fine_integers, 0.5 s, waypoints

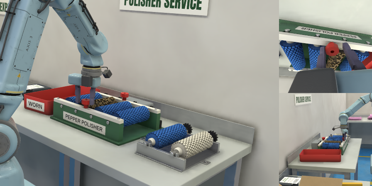R 434 57 99, 1 0 -100, -38 93 0, 41. Camera -361 -811 404, 75 62 -22, 65 -76 7
43412,5738,9906,-6006,30774,4,4143

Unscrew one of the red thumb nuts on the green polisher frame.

43398,5712,9871,-6031,30771,4,143
